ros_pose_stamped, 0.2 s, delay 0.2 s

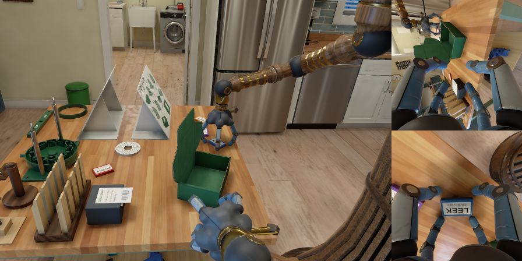R 556 -460 18, 0 0 -100, 6 100 0, 103, tips 0 -61 179, 62 0 179, 0 62 179, -62 0 179. L 610 221 188, 16 -86 -49, -76 21 -62, 70, tips 0 44 178, 44 0 179, 0 -45 179, -45 0 179. Base. Camera 663 789 748, 0 -88 -48, -100 -3 5
right_pose: {position: {x: 0.5558, y: -0.4602, z: 0.0181}, orientation: {x: -0.032, y: -0.999, z: 0.001, w: 0.001}}
right_gripper: {position: 0.1035}
right_thumb: {thumb_x: 0.0000, thumb_y: -0.0615, thumb_z: 0.1791}
right_index: {index_x: 0.0616, index_y: 0.0004, index_z: 0.1788}
right_middle: {middle_x: 0.0004, middle_y: 0.0616, middle_z: 0.1786}
right_ring: {ring_x: -0.0619, ring_y: -0.0004, ring_z: 0.1785}
left_pose: {position: {x: 0.6099, y: 0.2211, z: 0.1875}, orientation: {x: 0.403, y: -0.763, z: 0.483, w: 0.149}}
left_gripper: {position: 0.0696}
left_thumb: {thumb_x: 0.0000, thumb_y: 0.0445, thumb_z: 0.1784}
left_index: {index_x: 0.0444, index_y: -0.0003, index_z: 0.1790}
left_middle: {middle_x: -0.0001, middle_y: -0.0448, middle_z: 0.1791}
left_ring: {ring_x: -0.0448, ring_y: 0.0000, ring_z: 0.1787}
base: {forward: 0.0000, left: 0.0000, turn_left: 0.000}

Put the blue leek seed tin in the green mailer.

right_pose: {position: {x: 0.5556, y: -0.4602, z: 0.0156}, orientation: {x: -0.032, y: -0.999, z: 0.002, w: 0.000}}
right_gripper: {position: 0.0864}
right_thumb: {thumb_x: 0.0000, thumb_y: -0.0507, thumb_z: 0.1791}
right_index: {index_x: 0.0518, index_y: 0.0003, index_z: 0.1787}
right_middle: {middle_x: 0.0005, middle_y: 0.0516, middle_z: 0.1785}
right_ring: {ring_x: -0.0518, ring_y: -0.0004, ring_z: 0.1785}
left_pose: {position: {x: 0.6102, y: 0.2208, z: 0.1872}, orientation: {x: 0.404, y: -0.763, z: 0.483, w: 0.149}}
left_gripper: {position: 0.0694}
left_index: {index_x: 0.0437, index_y: -0.0001, index_z: 0.1784}
left_middle: {middle_x: -0.0002, middle_y: -0.0440, middle_z: 0.1783}
left_ring: {ring_x: -0.0440, ring_y: -0.0001, ring_z: 0.1789}
base: {forward: 0.0000, left: 0.0001, turn_left: 0.000}
